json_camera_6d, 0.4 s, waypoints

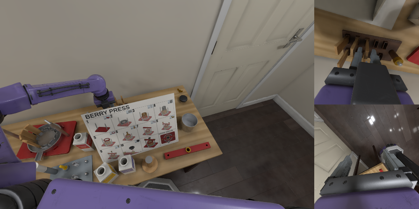R 706 4 451, 0 58 81, -15 80 -58, 94. L -273 29 735, 0 59 81, -94 29 -21, 28. Base. Head 6 54. Camera 722, 0 -58 -81
{"right": {"position": [0.706, 0.004, 0.451], "rotation": [0.988, 0.128, -0.087, -0.154, 0.802, -0.577], "gripper": 0.094}, "left": {"position": [-0.273, 0.029, 0.735], "rotation": [0.354, 0.757, -0.549, -0.935, 0.287, -0.207], "gripper": 0.028}, "base": [0.000, 0.000, 0.000], "head": [0.098, 0.948]}

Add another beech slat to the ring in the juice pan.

{"right": {"position": [0.706, 0.004, 0.451], "rotation": [0.988, 0.127, -0.087, -0.154, 0.800, -0.580], "gripper": 0.094}, "left": {"position": [-0.273, 0.033, 0.740], "rotation": [0.367, 0.754, -0.545, -0.930, 0.299, -0.213], "gripper": 0.000}, "base": [0.000, 0.000, -0.001], "head": [0.093, 0.944]}
